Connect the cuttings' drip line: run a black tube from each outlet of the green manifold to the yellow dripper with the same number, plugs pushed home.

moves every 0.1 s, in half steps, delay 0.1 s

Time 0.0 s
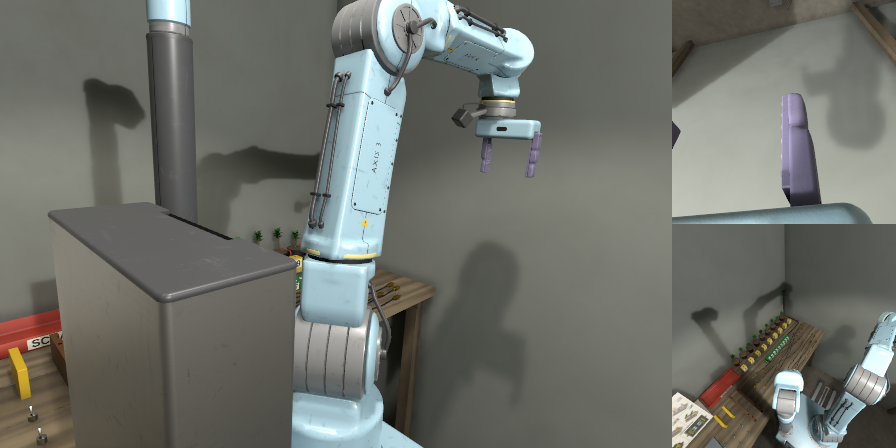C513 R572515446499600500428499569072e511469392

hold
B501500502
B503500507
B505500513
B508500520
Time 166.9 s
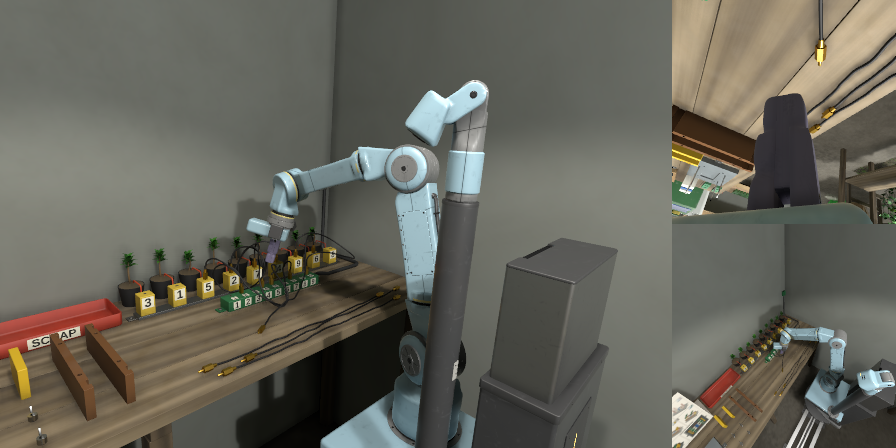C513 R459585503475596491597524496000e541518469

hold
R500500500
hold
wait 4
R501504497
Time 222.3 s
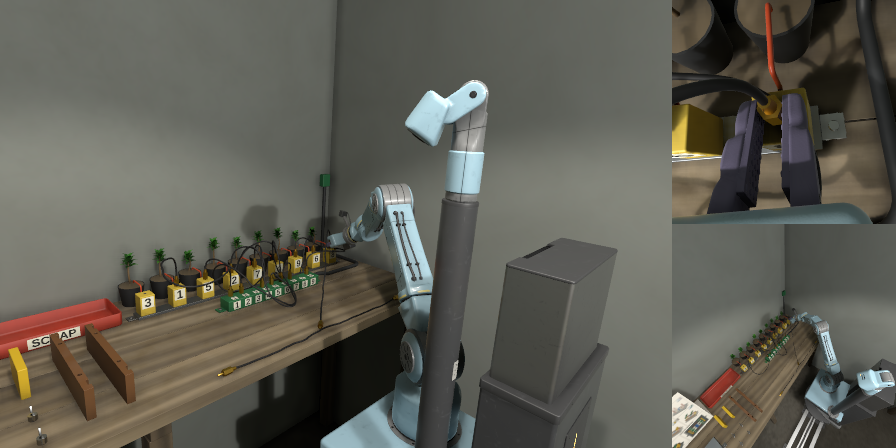C513 R498607623436551557567501575013e539545521

R499470498
R499460498
R500462500
R501464502
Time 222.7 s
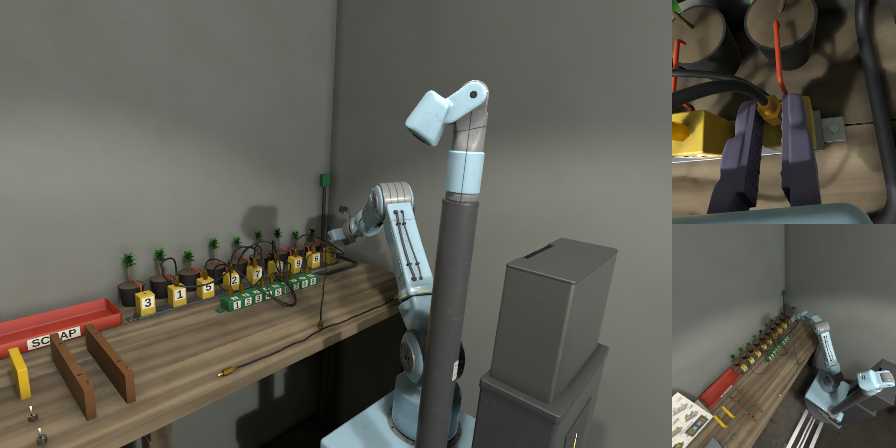C513 R498601623435551557566501575013e539543519

R502474499
hold
hold
hold
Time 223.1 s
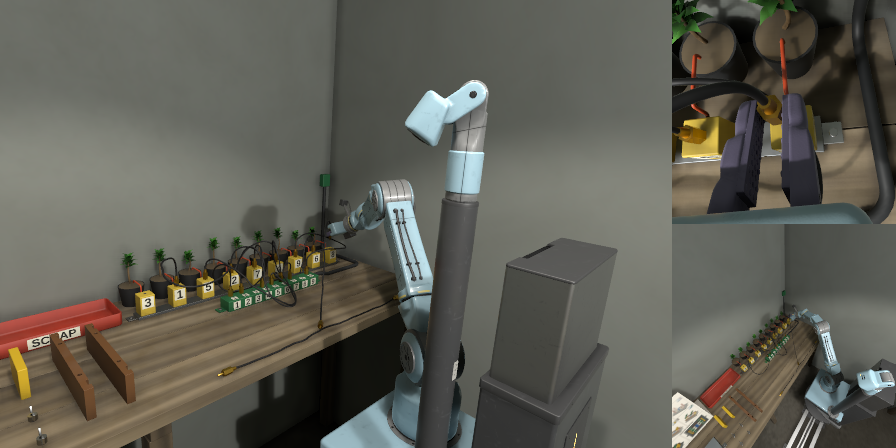C513 R498596623435551557566501575013e539542518

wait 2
R497502485499500498500
R494508470498500497500
R494516473496502498500
R495530486496502498500
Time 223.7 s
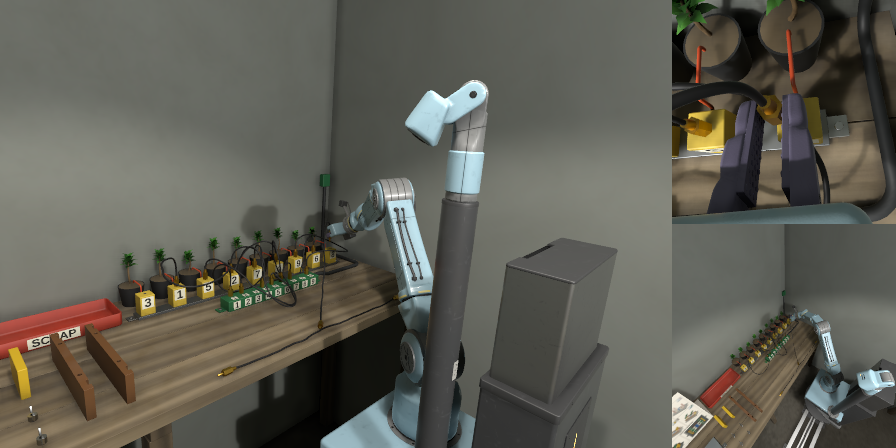C513 R497597619436552556567501575013e539540515

R498532501
R503526512
R506518523
R505506528
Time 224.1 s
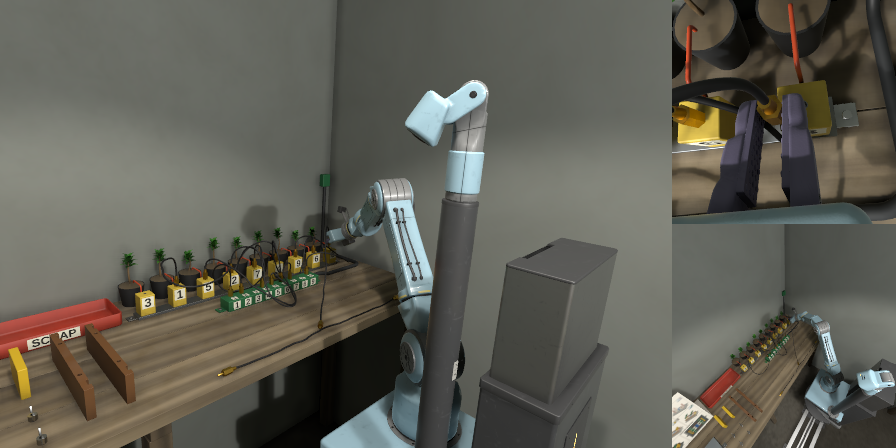C513 R498604620437554556567501574013e538543518

R505500521
hold
hold
hold
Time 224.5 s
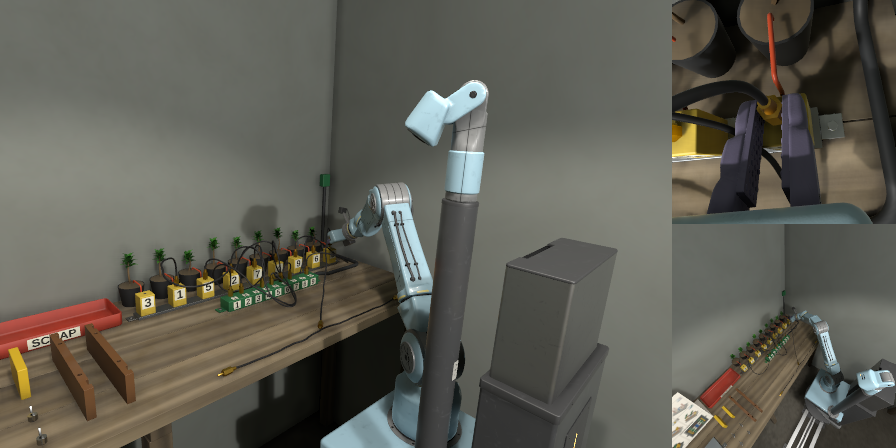C513 R498604623437554556567501574013e538545520

R500502500500498500500
R500504500
R500508500
R499512498
R500518500
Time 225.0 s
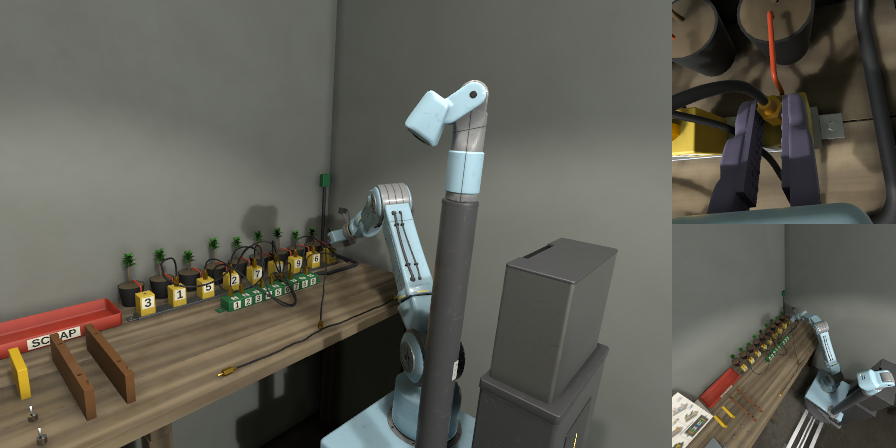C513 R498605623436554556566501575013e539545520

R500526500496500498500
R500536500
R500540500495500496500
R500544500
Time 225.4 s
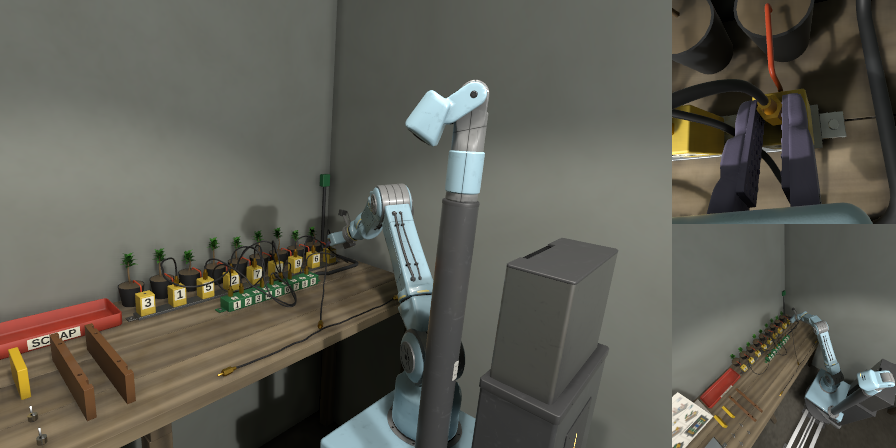C513 R498607623436553556567502575013e539546521

R500544500
hold
R500534500
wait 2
R500518500498500497500
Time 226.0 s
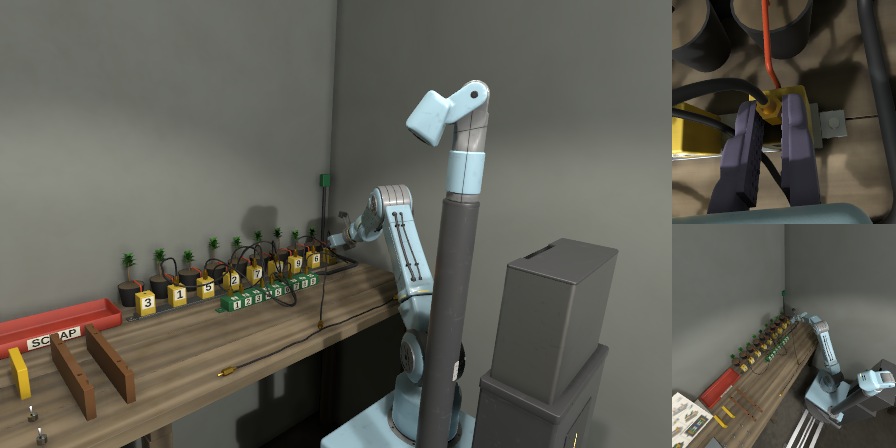C513 R498608623436553556567502575013e539546522

R500502500499500498500
R500498500
hold
R500496500
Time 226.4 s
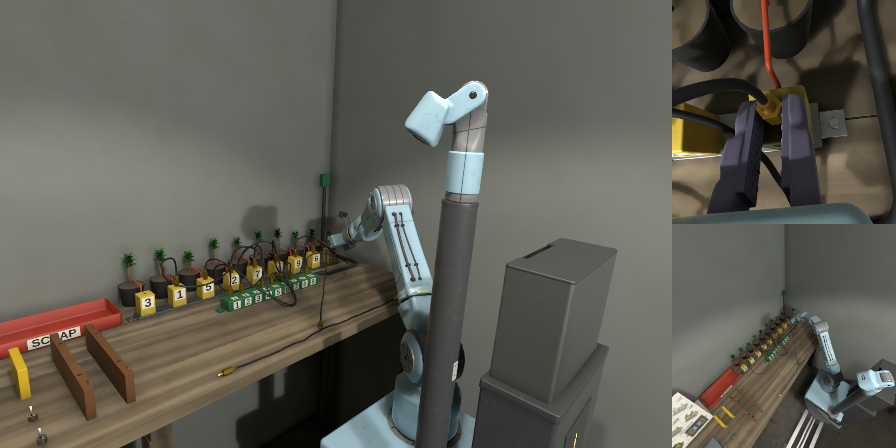C513 R498608623436553556567502575013e539546521

hold
hold
R500498500
R500500500500500500511
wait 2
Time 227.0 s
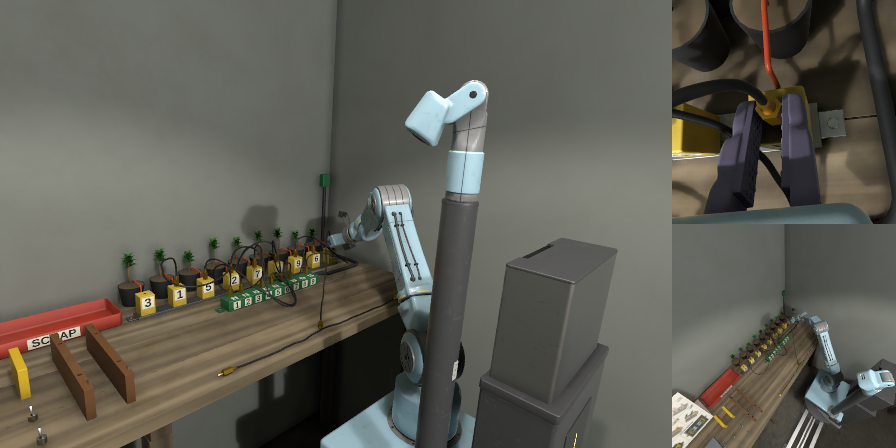C513 R498608623437554556567501575024e539546521

hold
R502500496
R517482489500502500500
R533458478500506500500
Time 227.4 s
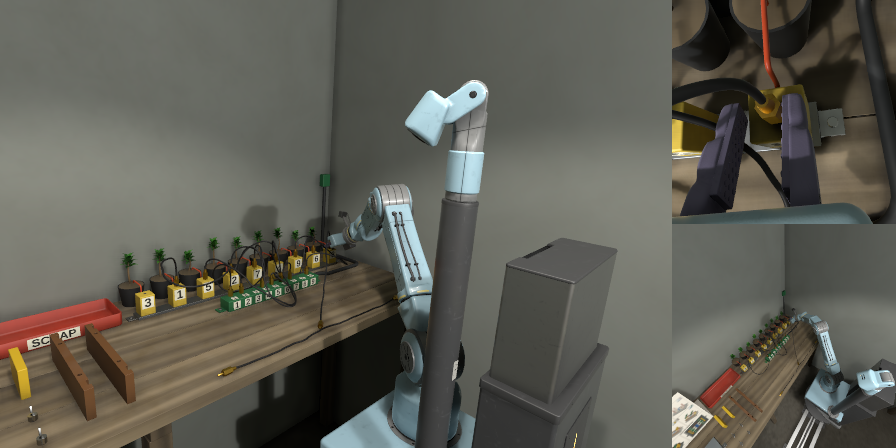C513 R499606622437554556567501574024e539545520

R540428470498520501500
R538406467497532502500
R531394464492528503500
R532394461486522507500
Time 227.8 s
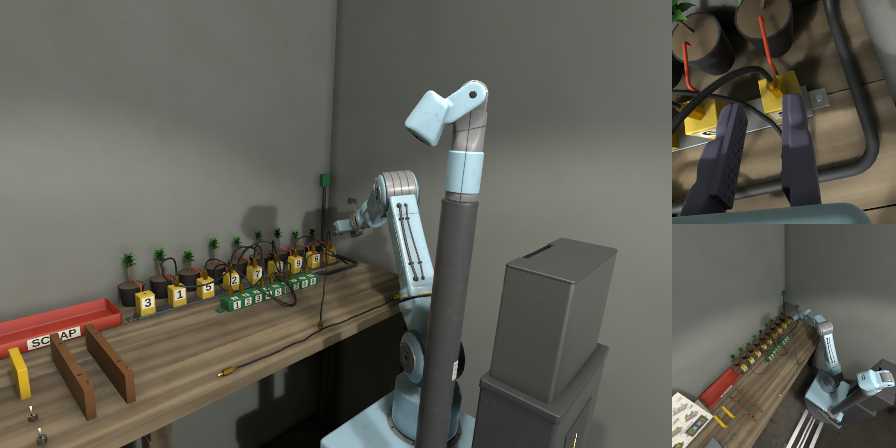C513 R508587615447555565579504561024e540533505

R537406451480526513500
R544426436474532518500
R550456425469538521500
R550484420464542522500
